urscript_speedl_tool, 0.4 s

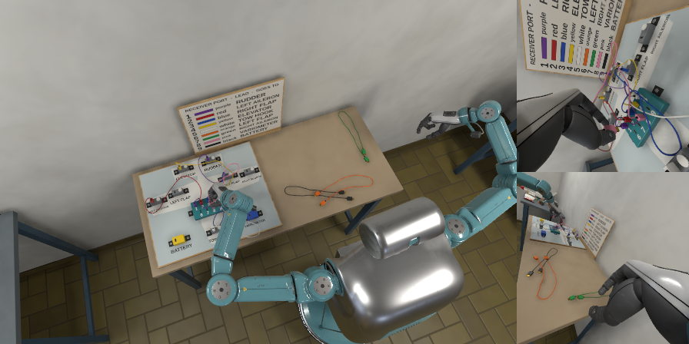R 639 1114 693, -28 95 -14, -85 -17 50, 14, tips 15 26 124, 16 67 125, 6 43 74. L -205 1202 446, -54 82 -18, 31 0 -95, 4, tips 16 -32 125, 16 -59 126, 6 -45 65. Base. Camera 1356, -2 90 43, 100 2 0

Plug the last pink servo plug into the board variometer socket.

speedl(in_tool([0.000, 0.000, 0.000, 0.00, 0.00, 0.00]), a=5) # right
rq_move(217) # right
set_thumb([0.000, 0.000, 0.000]) # right
set_index([0.000, 0.000, 0.000]) # right
set_middle([0.000, 0.000, 0.000]) # right
speedl(in_tool([0.000, 0.000, 0.000, 0.00, 0.00, 0.00]), a=5) # left
rq_move(255) # left
set_thumb([0.000, 0.000, 0.000]) # left
set_index([0.000, 0.000, 0.000]) # left
set_middle([0.000, 0.000, 0.000]) # left
set_base([-0.112, -0.211, -0.001])
